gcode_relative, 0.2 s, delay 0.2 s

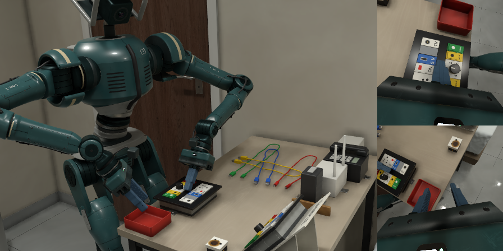R 401 -205 126, 37 44 -82, 76 -65 -1, 50. L 333 32 54, 13 -62 -78, -98 -18 -1, 0. Base. Camera 1262 -824 691, -69 65 -32, 70 71 -6

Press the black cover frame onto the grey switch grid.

T2 G91 G1 X1.2 Y-0.8 Z2.0
